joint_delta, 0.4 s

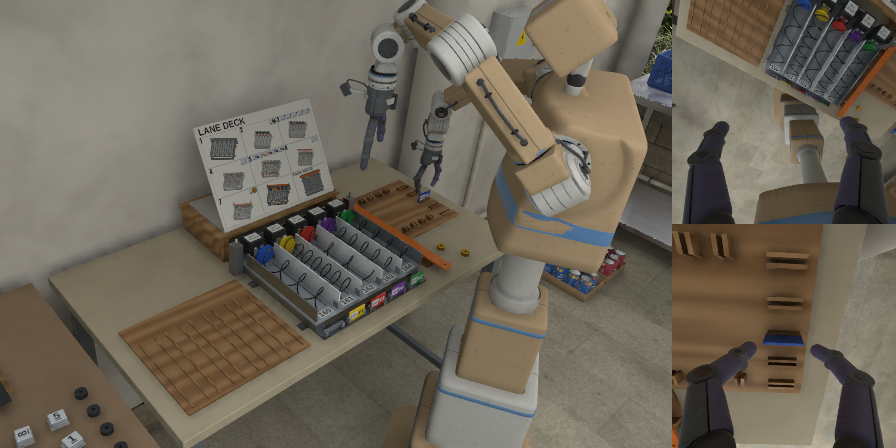R joints 67 57 -121 56 -40 14 -141, 321 -575 58, 0 0 -100, -50 -87 0, 63, tips 0 -40 146, 0 39 147. L joints 136 3 -116 81 -76 48 -106, 394 111 495, 0 0 -100, 0 -100 0, 126, tips 0 75 146, 0 -74 147. Torso joints 720. Base. Camera 165 1331 1105, 19 -81 -55, -95 -29 9

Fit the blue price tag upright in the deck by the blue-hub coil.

R496497500497503498503501t500500500i500501500 L500499500500500500500500 B500500500
